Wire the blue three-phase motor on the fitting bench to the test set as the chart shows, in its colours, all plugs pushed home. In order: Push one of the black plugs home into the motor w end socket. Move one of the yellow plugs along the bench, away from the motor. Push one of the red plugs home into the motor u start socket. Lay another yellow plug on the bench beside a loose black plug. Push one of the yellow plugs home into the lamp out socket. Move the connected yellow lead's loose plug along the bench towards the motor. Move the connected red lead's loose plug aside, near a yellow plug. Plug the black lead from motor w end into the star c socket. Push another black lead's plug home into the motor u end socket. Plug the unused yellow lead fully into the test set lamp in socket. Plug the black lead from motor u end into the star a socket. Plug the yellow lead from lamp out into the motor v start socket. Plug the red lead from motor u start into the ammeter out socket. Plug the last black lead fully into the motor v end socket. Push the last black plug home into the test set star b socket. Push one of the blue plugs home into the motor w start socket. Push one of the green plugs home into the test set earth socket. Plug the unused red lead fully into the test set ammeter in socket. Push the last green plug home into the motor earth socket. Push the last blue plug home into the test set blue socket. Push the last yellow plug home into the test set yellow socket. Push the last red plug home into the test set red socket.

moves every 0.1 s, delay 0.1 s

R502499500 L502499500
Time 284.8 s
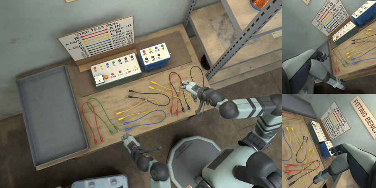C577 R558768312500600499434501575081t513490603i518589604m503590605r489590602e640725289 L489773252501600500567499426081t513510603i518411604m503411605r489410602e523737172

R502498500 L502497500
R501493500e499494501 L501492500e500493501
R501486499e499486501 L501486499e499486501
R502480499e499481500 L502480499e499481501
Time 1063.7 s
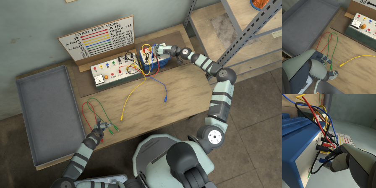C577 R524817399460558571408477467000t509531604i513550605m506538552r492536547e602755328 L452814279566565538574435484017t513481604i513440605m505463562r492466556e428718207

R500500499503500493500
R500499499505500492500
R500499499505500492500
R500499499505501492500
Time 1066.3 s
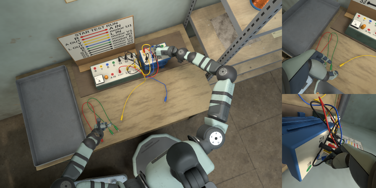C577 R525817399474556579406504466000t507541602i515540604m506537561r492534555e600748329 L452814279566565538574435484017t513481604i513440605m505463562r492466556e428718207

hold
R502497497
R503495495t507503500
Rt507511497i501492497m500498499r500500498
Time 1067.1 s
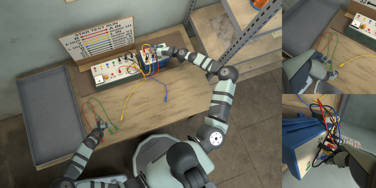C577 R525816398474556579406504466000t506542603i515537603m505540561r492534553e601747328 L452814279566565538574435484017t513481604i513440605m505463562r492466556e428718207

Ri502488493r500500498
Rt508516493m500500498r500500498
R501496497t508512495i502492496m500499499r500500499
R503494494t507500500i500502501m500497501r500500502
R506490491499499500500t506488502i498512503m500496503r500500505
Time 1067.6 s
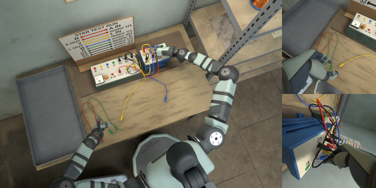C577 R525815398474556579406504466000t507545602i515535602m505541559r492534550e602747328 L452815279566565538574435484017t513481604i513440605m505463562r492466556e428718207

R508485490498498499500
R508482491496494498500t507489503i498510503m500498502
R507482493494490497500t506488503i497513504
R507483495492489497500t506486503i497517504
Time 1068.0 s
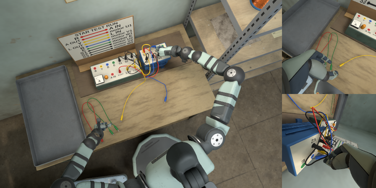C577 R528809394470560574408504460000t507540602i515537602m505537562r492534555e607743326 L452814279566565538574435484017t513481604i513440605m505463562r492466556e428718207

R507482495491488497500t506484503i498518503
R506482495491488497500i498514502
R505484496492490497500t501494500
R505487496494492497500
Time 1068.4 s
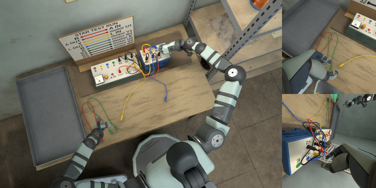C577 R531803392461570560417501444008t513525605i513554605m505537563r492534555e606738325 L452815279566565538574435484017t513481604i513440605m505463562r492466556e428718207

R503490497496494498500
R502494498498497499500
R501497498
hold
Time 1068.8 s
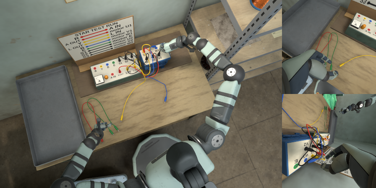C577 R532800391459574553421500438010t512524604i513555605m505537563r492534555e604737325 L452815279566565538574435484017t513481604i513440605m505463562r492466556e428718207

R500499498500500500500
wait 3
R502499499 B500500501
R505499499 B500500504
R509499499500501500500 B500500507
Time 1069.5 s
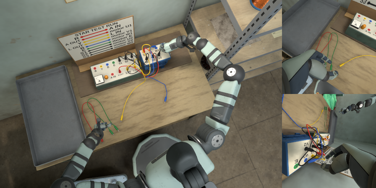C577 R532800391458574553422500438010t512524604i513555605m505537563r492534555e604737325 L452814279565565538574435484017t513481604i513440605m505463562r492466556e428718207

R513499499500502500500 B500500510
R516499499500503500500 B500500513
R519499499500503500500 B500500516
R522499499500504500500 B500500518
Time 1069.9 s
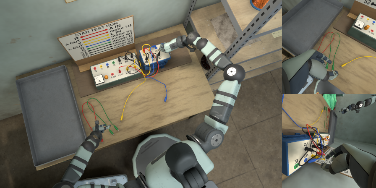C577 R532799391458574553422500438010t512524604i513555605m505537563r492534555e604736326 L450814275564565540575435487017t513481604i513440605m505463562r492466556e428718204

R524499500500504500500 B500500520
R526499500500504500500 B500500521
R527499500500504500500 B500500522
R527499500500505500500e518504492 B500500522
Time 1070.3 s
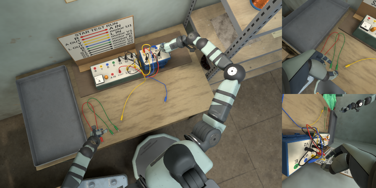C577 R532800391458574552422500438010t512524604i513555605m505537563r492534555e604736326 L446814269562565544575435491017t513481604i513440605m505463562r492466556e429718197

R527499499500505500500e518505492 B500500522
R526499499500504500500e517505492 B500500521
R524498500500504499500 B500500520
R521499500500503499500 B500500518
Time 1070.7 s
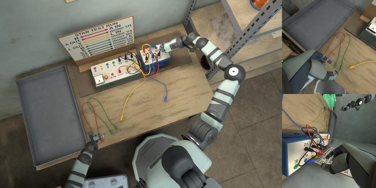C577 R532800391458574552422500438010t512524604i513555605m505537563r492534555e606738326 L442814263558565548576435496017t513481604i513440605m505463562r492466556e430718189

R518499499501503500500 B500500515
R516499499500503500500 B500500513
R513499499500502500500 B500500510
R508499499 B500500507
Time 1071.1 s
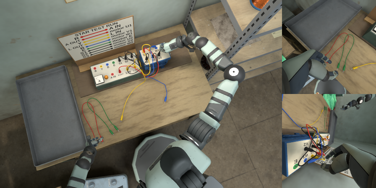C577 R532800391458574552422500438010t512524604i513555605m505537563r492534555e606740326 L440814258556565551576435500017t513481604i513440605m505463562r492466556e431718183

R504499498
hold
hold
hold
R501500499501497498500t500498500i500502500
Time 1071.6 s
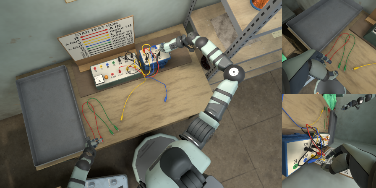C577 R532800391458574552422500437010t512524604i513555605m505537563r492534555e606741326 L440814257556565551576435500017t513481604i513440605m505463562r492466556e432718182

R500502500503494496500
R498504501504490493500
R498506502505488491500
R498508503506487491500
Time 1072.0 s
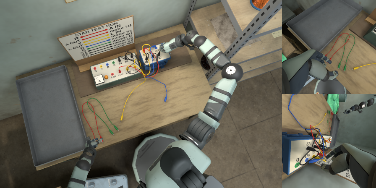C577 R532801392458575551428507431012t512522604i513556605m505537563r492534555e601737328 L440814257556565551576435500017t513481604i513440605m505463562r492466556e432718182

R498507503506486491500e469487508
R498506502505486490500
R498506502505486490500
R497507502506487491500
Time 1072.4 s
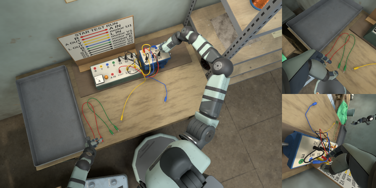C577 R530805394459577548446522419012t512522604i513557605m505537563r492534555e588732332 L440814257556565551576435500017t513481604i513440605m505463562r492466556e432718182

R496507502506487491500
R496506502506486490500e468499505
R496506502506486490500e467501505
R495507501505487490500e470503503
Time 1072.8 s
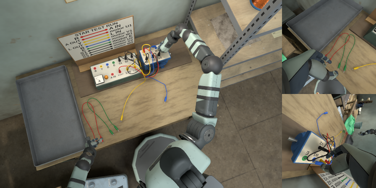C577 R529808396460579546469536412012t512522604i513556605m505537563r492534555e576731334 L440814257556565551576435500017t513481604i513440605m505463562r492466556e432718182

R496507501505487491500i500501500e473506503
R496507502505488492500i500502500e475508502
R496507502505490493500i499503500e479509502
R495509501503494495500i499504500
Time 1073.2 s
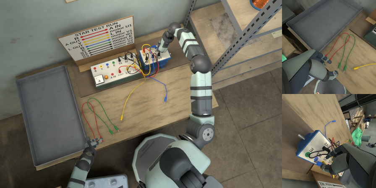C577 R526811397461581544492545411011t512522604i513554605m505537563r492534555e564732335 L440815257556565551576435500017t513481604i513440605m505463562r492466556e432718182

R494509501i499505501
R496507501i499506501
hold
Ri500506501
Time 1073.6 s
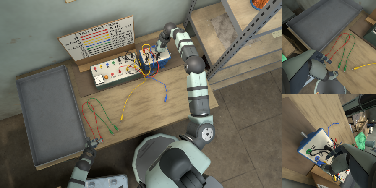C577 R524813397463582544500547412011t512522604i513555605m505537563r492534555e560735335 L440814257556565551576435500017t513481604i513440605m505463562r492466556e432718182

Ri500506501
Ri500506501
hold
Ri499506500
hold
R500504500
R497508500
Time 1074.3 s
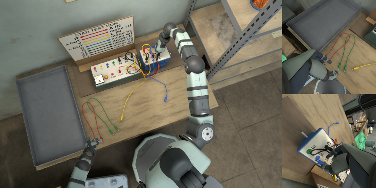C577 R524814398463582544500547412013t512522604i512557605m505537563r492534555e560735335 L440814257556565551576435500017t513481604i513440605m505463562r492466556e432718182

R494512500i500505501
R493510501
R493506501i501500500e495514503
R495502501i500498500e495513502
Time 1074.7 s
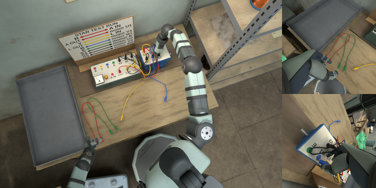C577 R521818398463582544500547412015t512522604i512562606m505537563r492534555e558739336 L440815257556565551576435500017t513481604i513440605m505463562r492466556e432718182

R496501500i500496499e496512502
Ri500496499
hold
Ri500498500
